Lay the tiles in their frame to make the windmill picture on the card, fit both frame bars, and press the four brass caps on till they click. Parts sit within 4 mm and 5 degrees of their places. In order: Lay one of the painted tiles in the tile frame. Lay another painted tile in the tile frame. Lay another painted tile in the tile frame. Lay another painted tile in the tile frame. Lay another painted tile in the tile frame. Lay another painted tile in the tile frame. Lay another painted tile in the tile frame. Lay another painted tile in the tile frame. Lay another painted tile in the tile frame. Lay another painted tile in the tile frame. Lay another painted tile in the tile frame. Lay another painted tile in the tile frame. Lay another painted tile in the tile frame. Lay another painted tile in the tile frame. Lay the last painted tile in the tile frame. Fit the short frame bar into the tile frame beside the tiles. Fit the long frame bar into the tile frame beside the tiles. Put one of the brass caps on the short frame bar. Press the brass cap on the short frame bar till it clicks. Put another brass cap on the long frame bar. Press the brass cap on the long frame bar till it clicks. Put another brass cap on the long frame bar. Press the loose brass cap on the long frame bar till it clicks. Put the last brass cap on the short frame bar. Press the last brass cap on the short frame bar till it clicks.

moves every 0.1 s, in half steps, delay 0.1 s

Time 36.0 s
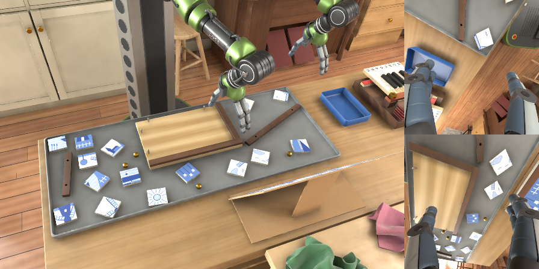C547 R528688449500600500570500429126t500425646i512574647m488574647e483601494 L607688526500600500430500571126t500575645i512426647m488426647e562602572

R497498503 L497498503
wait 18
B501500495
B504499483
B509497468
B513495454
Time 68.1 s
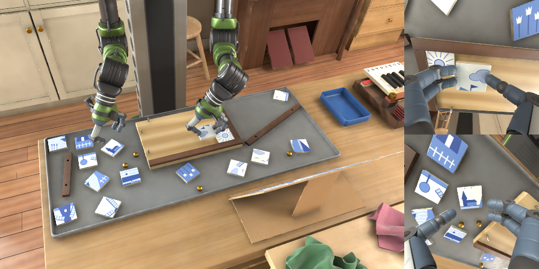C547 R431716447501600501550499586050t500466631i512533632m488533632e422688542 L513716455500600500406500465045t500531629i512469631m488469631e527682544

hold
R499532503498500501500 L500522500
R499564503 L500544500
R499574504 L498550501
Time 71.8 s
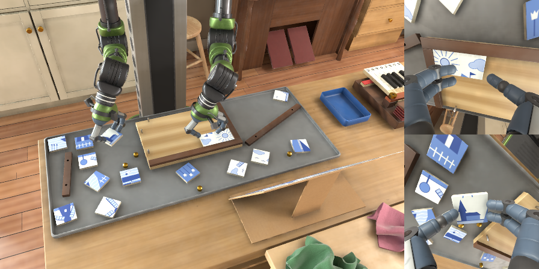C547 R431716448500600500550500586045t500470629i512532631m488532631e422688543 L514718456515599506407516467050t500534632i512467632m488467633e524681542

R526488510482530495500 L536492467500522506500
R543488517476550491500 L559490443499538511500
R562484524474574483500 L586490415501556515500
R574482528471588474500 L602494400499568517500
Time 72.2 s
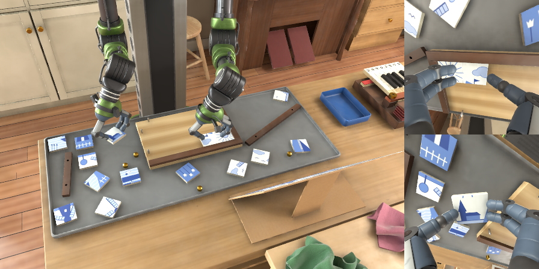C547 R436715449503599488568507573045t500470629i512532631m488532631e420688546 L521717448512599504402512482050t500534632i512467632m488467633e529675531

R581478529464596459500 L601496402497568518500
R582476532459596446500 L587496417497558516500
R582476532466594435500 L559496447497540509500
R580478533479590427500 L533494472497524505500
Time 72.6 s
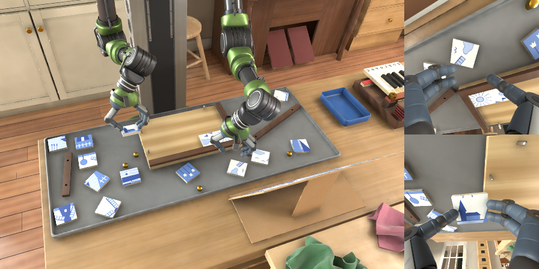C547 R451711453514591461597495523045t500470629i512532631m488532631e417688549 L538717431502600501402502520050t500534632i512467632m488467633e538658511

R581482530491584419500
R581486530499580412500 L505498496
R583488530511576410500
R583490530524572410500
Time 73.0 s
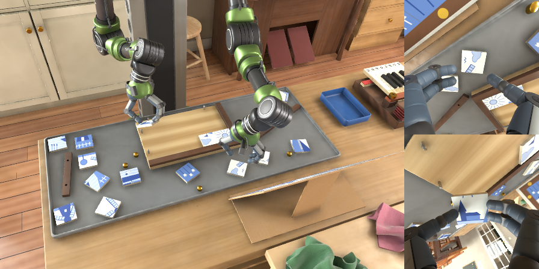C547 R466708458531576443582448475045t500470629i512532631m488532631e415688550 L540716429501600500404501528050t500534632i512467632m488467633e540655509

R585494529537570414500
R585496527548568419500
R586500527561570430500
R588502526573572439500
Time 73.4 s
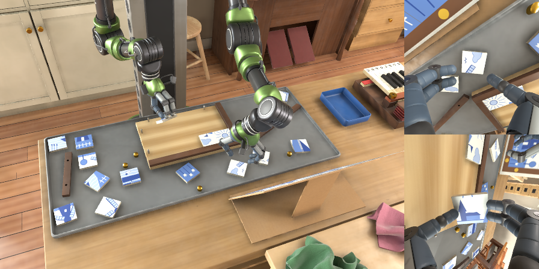C547 R482707463542570442529429435045t500470629i512532631m488532631e417688548 L540716428501600500404501527050t500534632i512467632m488467633e540655509

R590506524579576451500
R588510524583580463500
R590512524584586475500
R590514525581590484500
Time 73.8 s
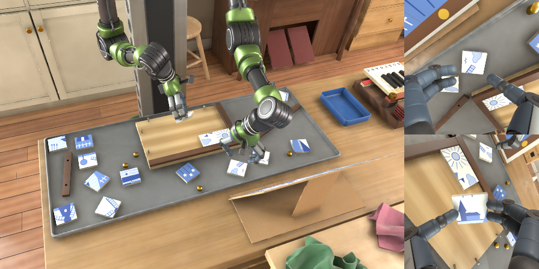C547 R497709467538582458473467410045t500470629i512532631m488532631e424688538 L540717428501600500404501527050t500534632i512467632m488467633e540655509

R592516525577598498500
R590520524571600511500
R583518522561594518500
R569518520547580523500
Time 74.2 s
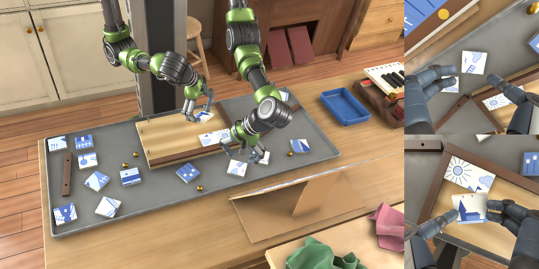C547 R512713472518597483424503436045t500470629i512532631m488532631e434687528 L540717428501600500404501527050t500534632i512467632m488467633e540655509

R549514514531556524500
R530510507519534521500
R513506502511516513500
R503502501
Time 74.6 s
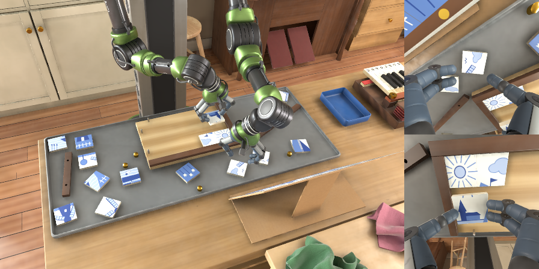C547 R520716474501600499406500465045t500470629i512532631m488532631e442685523 L540717428501600500404501527050t500534632i512467632m488467633e540655509

hold
hold
hold
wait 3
R498500501
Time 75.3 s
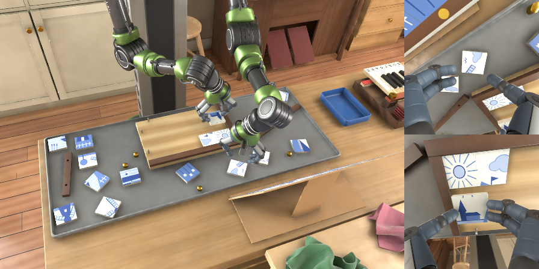C547 R520716474499600500406499466045t500470629i512532631m488532631e442685523 L540717428501600500404501527050t500534632i512467632m488467633e540655509

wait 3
R499520503499500498500 L497530503500502500500
R499540504 L497560503
R499548504499500498500 L495570504
R501540502 L496556501
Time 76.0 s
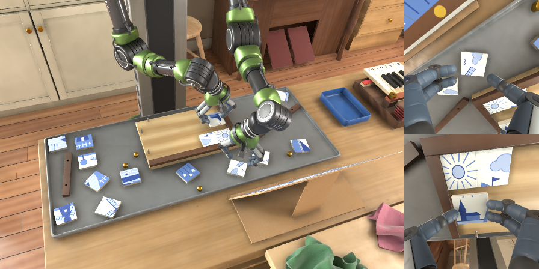C547 R520720474500600500406500466045t500470629i512532631m488532631e441685524 L540721429501600500404501528050t500534632i512467632m488467633e540654508

R501528497 L499538503
R501518496 L501524502
R501508496497500499500 L501512502
Rt500509496i500492497m500494498 L499506503t500496498i500504498m500504498
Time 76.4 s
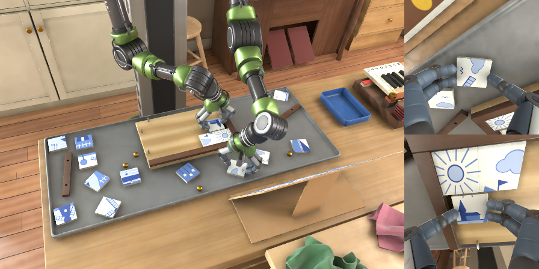C547 R521726474500600500406500466045t500470629i512532631m488532631e440685524 L540730428501600500404501528050t500534632i512467632m488467633e540651506

R500496500501500496500t500503499i500497499m500498500 Lt500495498
R498494501504500492500t500499500i500501501m500501501 L499504503i500504499m500504499
R496492501510500478500t500498500i500502503m500502503 Li500499500m500499500
R496490501513500468500 Lt500498499i500500499m500500499
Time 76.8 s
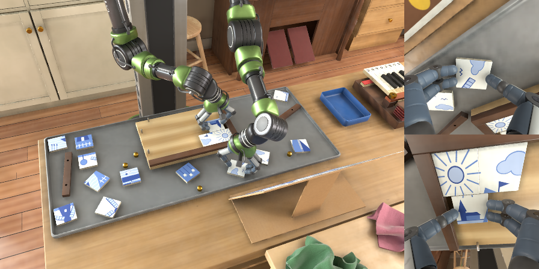C547 R521726473503600500406502466045t500470629i512532631m488532631e440685525 L540731428500600500404501528045t500531630i512469631m488469631e540650505

R503494503512500473500t500497502i500500501m500499500 L499500504t500494498i500503499m500503499
R513498506i500499499m500499499 Lt500490496i500507498m500507498
R519500506 L501498504t500489496i500508498m500508498
R520500508 L501496504i500509497m500508497
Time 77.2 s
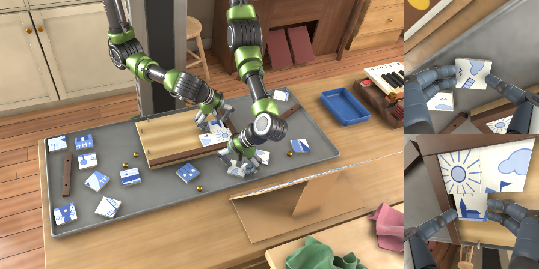C547 R522725474518598507408519466049t500466630i512533633m488533633e437686526 L540731428501600500404501528045t500530629i512468631m488468631e540651505

R513500506 L501494504
R505498503 L499492503
R498490501 L499490503
R494482500 L499488503
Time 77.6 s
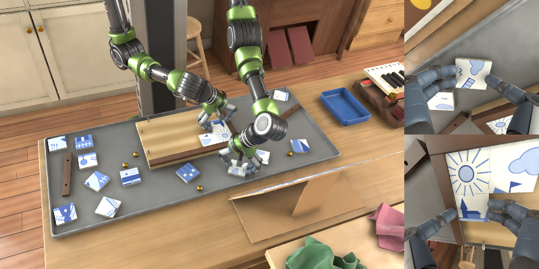C547 R524725474518598507408519466051t500466631i512534632m488534632e437686525 L540730428501600500404501528045t500530629i512468631m488468631e540651506

R492472501 L499480503
R490466503 L499468503
R492466502 L499452503
R494472502 L499444504
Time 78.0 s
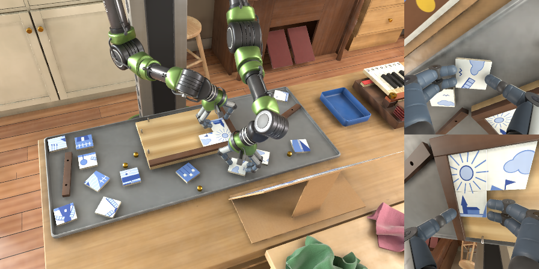C547 R523720474518598507408519466050t500466631i512533632m488533632e437686525 L540726428501600500404501528045t500530629i512468631m488468631e540654507

R498482501 L499444504
L499452503
L499468503
hold
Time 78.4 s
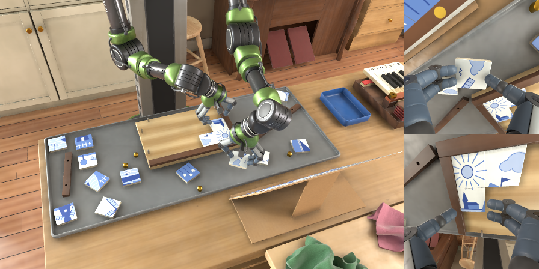C547 R522717474518598507408519466050t500466631i512533632m488533632e437686525 L540717429501600499404501528045t500530629i512468631m488468631e539655509

L499494503
hold
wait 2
R495496497497496497500
R487494492494490494500
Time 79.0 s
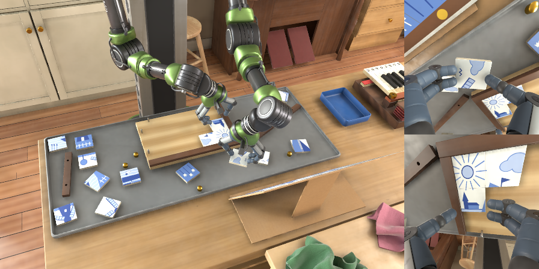C547 R523717474518598507408519466050t500466631i512533632m488533632e437686525 L540716429501600500404501528045t500530629i512468631m488468631e539655509

R469488474484476488500
R449484453474462485500 L499496503496502499500
R427480431460446481500 L497490505480506498500
R412478417448434481500 L494482508463512495500
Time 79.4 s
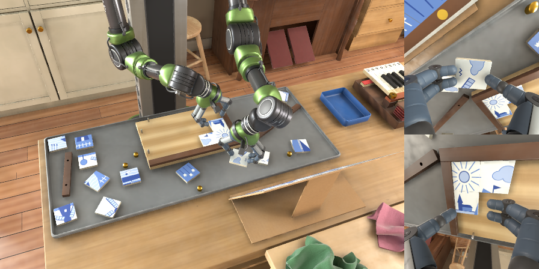C547 R516715468525597499416521449050t500466631i512533632m488533632e434686525 L540716428501600498404501529045t500530629i512468631m488468631e539657511

R404476411434428484500 L487476517450532489500
R401474410423430489500 L478472522446554482500
R401476408418432499500 L469472529442576470500
R400478406416436513500 L464472531440590458500
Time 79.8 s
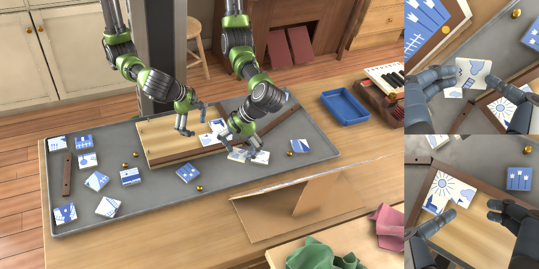C547 R500711451540588473448498415050t500466631i512533632m488533632e430687525 L537712430504594467414520547045t500530629i512468631m488468631e534672526

R402482406416440525500 L462478531447594448500
R402484406417446537500 L461482529458594440500
R402488406426448549500 L461488529473592435500
R403492403436450563500 L461492527485590433500
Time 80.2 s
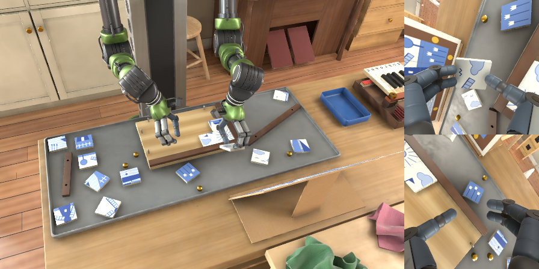C547 R484708436543575450480454414050t500466631i512533632m488533632e428687525 L532708434504579439455556570045t500530629i512468631m488468631e529679538

R405494400449452571500 L461496527495588432500
R405498400462452577500 L460500526503588430500
R405502400480448582500 L462504525513588431500
R404506399498444585500 L462506525525590433500
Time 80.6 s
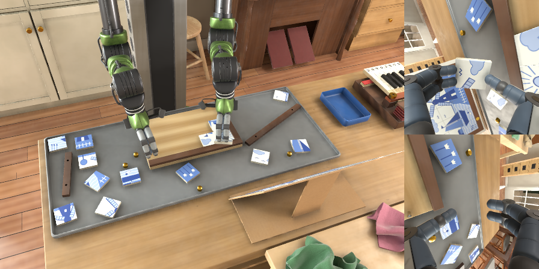C547 R465707416531571437535430438050t500466631i512533632m488533632e430685515 L524708439499575434532563571045t500530629i512468631m488468631e523682545

R405514396523438583500 L462508525530592436500
R410520397542432579500 L461510523533596439500
R419524406554434564500 L461514523537600444500
R432522421558440549500 L461518523543602450500
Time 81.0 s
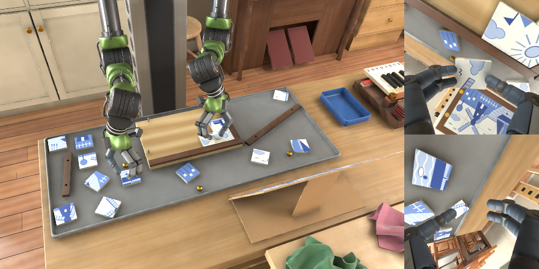C547 R448711398513590459583467455050t500466631i512533632m488533632e435673491 L517710443496587450586529543045t500530629i512468631m488468631e518682545

R451522446559456532500 L462520525545606456500
R473518469552474519500 L462520525547608462500
R487510487535488510500 L462518525543610469500
R497502497516496505500 L464516524536612476500
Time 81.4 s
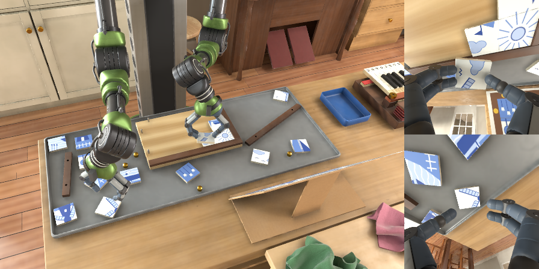C547 R439716389503600495596496472050t500466631i512533632m488533632e437656471 L510714448497598479599499483045t500530629i512468631m488468631e515681544

L464512524528612483500
L464508526520610489500
R501496504 L468504523511600494500
L475502519505584496500
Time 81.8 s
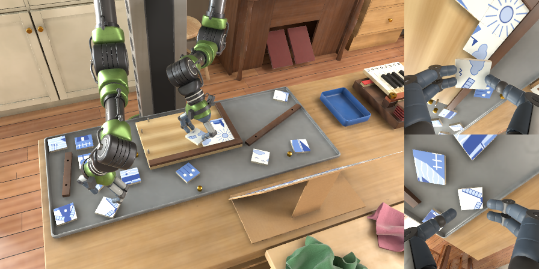C547 R439716389501600500596499473050t500466631i512533632m488533632e437654469 L504716452500600496571498429045t500530629i512468631m488468631e515682546

L483500514502558499500
L490498509502532499500
L497498505500514500500
L499498503
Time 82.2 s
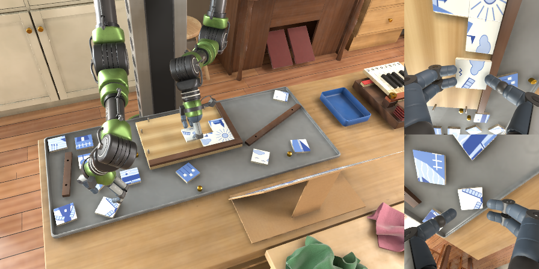C547 R439716389501600499596499473050t500466631i512533632m488533632e437654469 L500716454501600500536499407045t500530629i512468631m488468631e517684551

L501498502501502502500
hold
hold
hold
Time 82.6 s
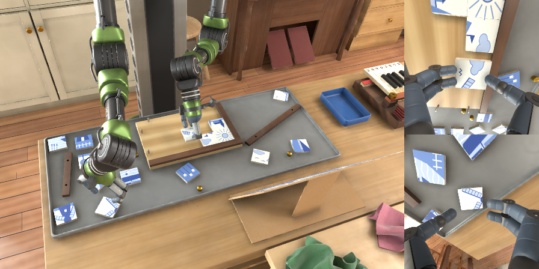C547 R439716389501600499596499473050t500466631i512533632m488533632e437654469 L500716454500600500534500406045t500530629i512468631m488468631e517684551

hold
R501496504
R502496506
hold
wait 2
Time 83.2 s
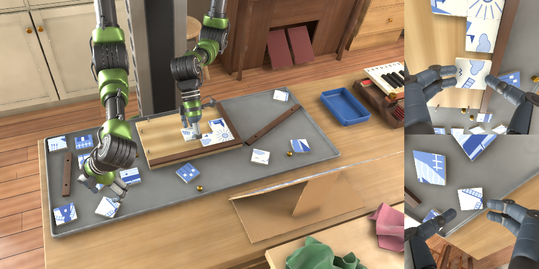C547 R439716389501600499596499473050t500466631i512533632m488533632e437654470 L500716454500600500534500406045t500530629i512468631m488468631e517684551

R501530502 L502522506499500498500
R501562502 L504544505
R501570502 L504552505501498497500
R503556501500500500500 L503542503
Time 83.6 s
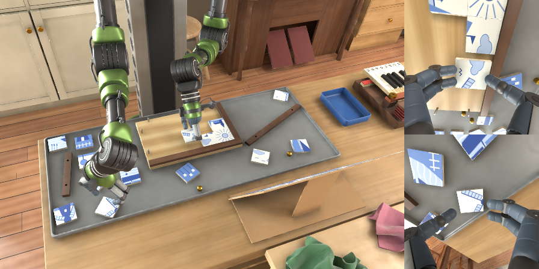C547 R439723389501600500596499473050t500466631i512533632m488533632e438652468 L500721455501600500534500406045t500530629i512468631m488468631e517684552

R501536502 L505528503
R501524504 L506518504
R501512504 L506508504498500501500
R501506504t500504499i500496498m500496498 Lt500492497i500507498m500507498
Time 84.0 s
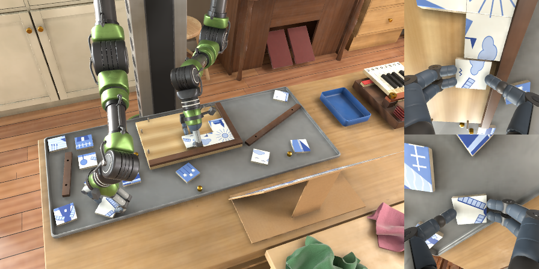C547 R439730389501600500596499473050t500466631i512533632m488533632e438649465 L501726455502600500535500406045t500530629i512468631m488468631e518684553

Rt500505499 L503498503496500499500t500497499i500502499m500502499
Ri500496499m500496499 L501496504493500498500t500501500i500499501m500499501
Ri500501500m500501500 L499492504479500492500t500502500i500498503m500498503
Rt500505499 L499490503467502490500
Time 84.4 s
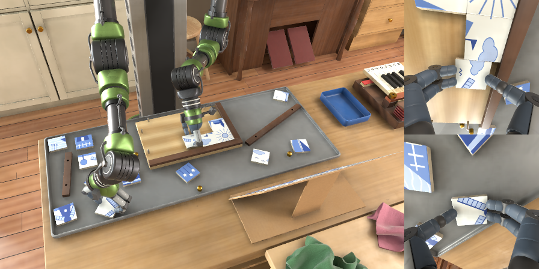C547 R439730389501600500596499473046t500468630i512531631m488531631e438648465 L501726455502600497535496406046t500531629i512468631m488468631e518685556

Rt500504499i500497499m500497499 L501492497470502491500
R502500506t500507497i500493498m500493498 L505498490
R501498504t500511496i500490497m500490497 L509500482
R501496504 L511500482i500501500
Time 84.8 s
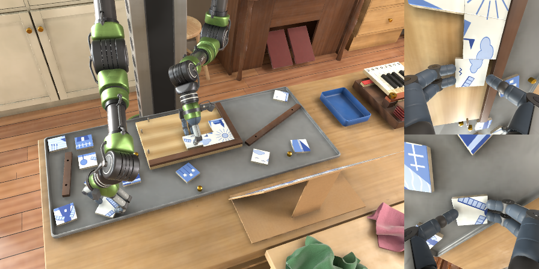C547 R439730389501600500596499473045t500469629i512531631m488531631e438648465 L501725454507598482534481408049t500532629i512466634m488466634e519686561

hold
R499494504
R499490504t500511495 L499490504
R499486504 L498482507i500502499
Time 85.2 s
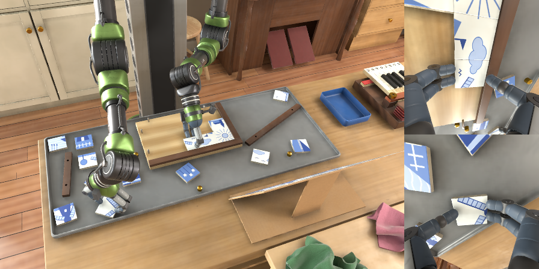C547 R439730389501600500596499473045t500469629i512531631m488531631e438649466 L502725452507598482534481408050t500532629i512465634m488465634e519686560

R501478504 L496472508m500502500
R501468504 L496466508t500502502i500501498m500502498
R501452504 L496466508i500500499m500501498
R499444504 L498472507
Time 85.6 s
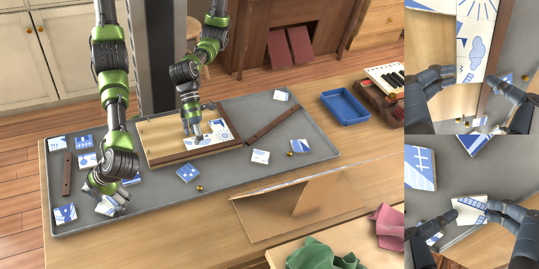C547 R439726389501600500596499473045t500469629i512531631m488531631e438652468 L501720452507598482534480408049t500533630i512468632m488468633e519686559

R501442504 L499482504
R501450502
R501468502
hold
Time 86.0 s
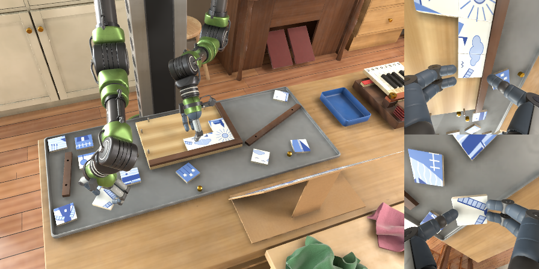C547 R439718389501600499596499473045t500469629i512531631m488531631e438654469 L501718453507598482534480408050t500534631i512467632m488467632e519686559

hold
hold
R504498507500496500500 L508496504500496500500
R509498516500488500500 L520496504501492502500
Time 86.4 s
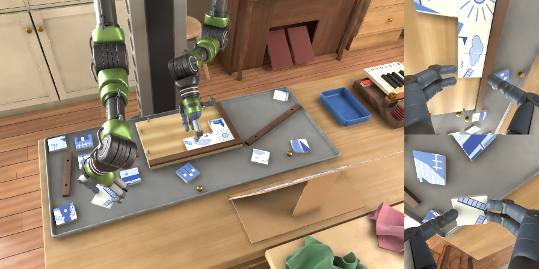C547 R439716389501600500596499474045t500469629i512531631m488531631e438654469 L501717453507598482534481408050t500534631i512467632m488467632e519686559

R524498534500470500500 L550492505501480504500
R541496554498450501500 L583492505502468508500
R558498576498428501500 L619492505503452510500
R568498592498410501500 L645496508504442511500
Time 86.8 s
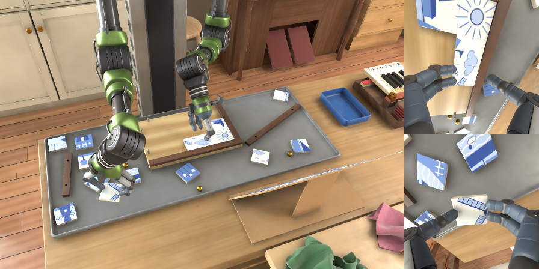C547 R446716397501600499600499501045t500469629i512531631m488531631e439665481 L514716453506599485551484415050t500534631i512467632m488467632e521686559

R575498602499400503500 L661496509504436511500
R576498606499396503500 L667498509506434511500
R576498606501394502500 L667498509506432511500
R574500606500392500500 L666498507508432510500
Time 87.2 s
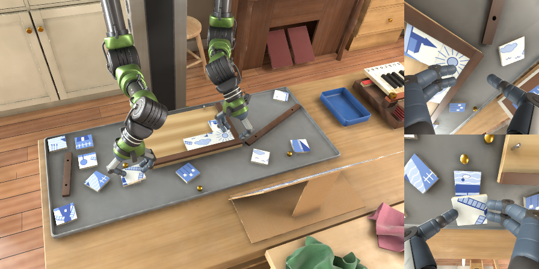C547 R459716415500600500580500560045t500469629i512531631m488531631e439679503 L543716454503599489581491442050t500534631i512467632m488467632e526685554

R576500604500392500500 L666498507507432508500
R576500604500390500500 L666498507508434506500
R576498604500390500500 L666498507508436506500
R573500602500392500500 L662498506508438504500
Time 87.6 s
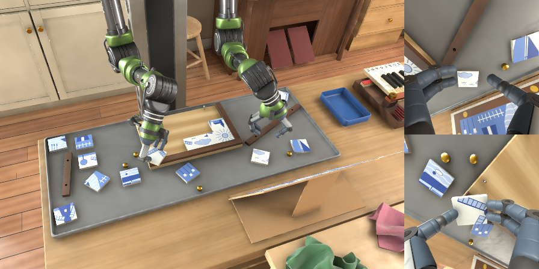C547 R473716434500600500524500597045t500469629i512531631m488531631e434686521 L573717456500600495598499479050t500534631i512467632m488467632e535681544

R565500590499402498500 L645496508508446504500
R556500574501418497500 L619496505507454502500
R538498551501444497500 L580496506504470501500
R522500529502466499500 L545496502504482499500
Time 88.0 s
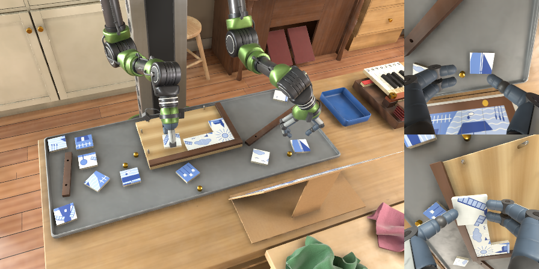C547 R484716447500600499472501596045t500469629i512531631m488531631e429688531 L596716456499600499600502509050t500534631i512467632m488467632e545674534

R509500514 L520498502
hold
R499498503
R499498503499500498500
hold
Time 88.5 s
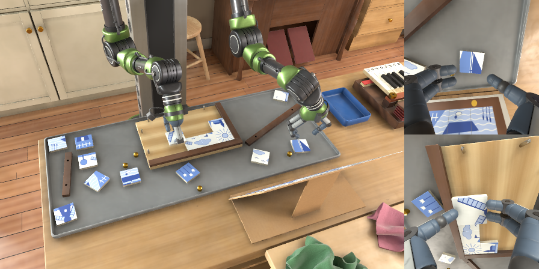C547 R485716449500600500465500594045t500469629i512531631m488531631e429688531 L598716456499600500599501512050t500534631i512467632m488467632e546673532

hold
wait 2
R497500499
L498498501
hold
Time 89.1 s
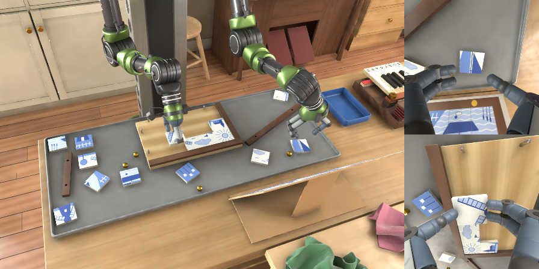C547 R485716449500600499465501594045t500469629i512531631m488531631e429688531 L598716456499600500599501512050t500534631i512467632m488467632e546673532

hold
hold
R499520503 L494530502
R501542502502500499500 L492562502498498501500
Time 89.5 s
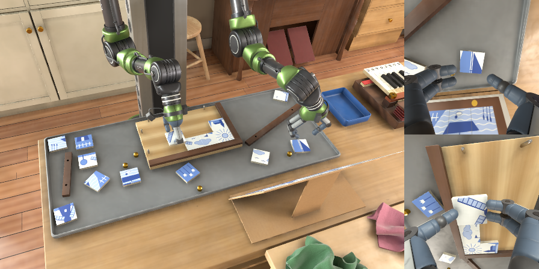C547 R485717449500600499465501594045t500469629i512531631m488531631e429688532 L598717456499600500599501512050t500534631i512467632m488467632e546673532

R501550502 L492572502
R500540500 L498558501
R501528502 L500538500
R504518505 L501524502
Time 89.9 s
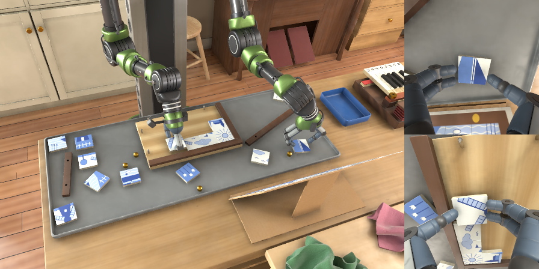C547 R485725449500600500465500594045t500469629i512531631m488531631e428688533 L597729456499600500599501513050t500534631i512467632m488467632e546674533

L499514503
Rt500508497i500493497m500493497 Lt500496499i500504499m500504499
R501498502497500499500t500503499i500497499m500497499 L498502501t500495499m500505499
R501496502491500499500t500499500i500501500m500501500 L498502501t500495499i500504499m500504499
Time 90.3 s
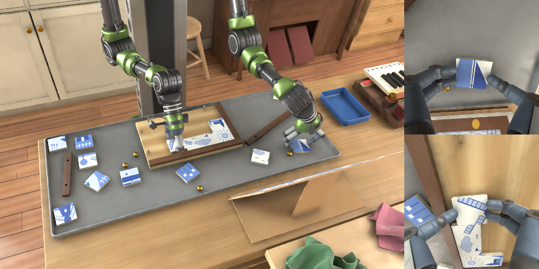C547 R486726449501600500465500594045t500469629i512531631m488531631e428688533 L597731456499600499599501513046t500533630i512469632m488469632e546674534

R504494505479500492500t500498501i500503502m500503502 Li500498500m500498500
R506492504467500488500 Lt500498499i500499500m500499500
R508494499472500490500t500498501 L499500503t500494498i500503499m500503499
R510496491 Lt500490496i500507498m500507498
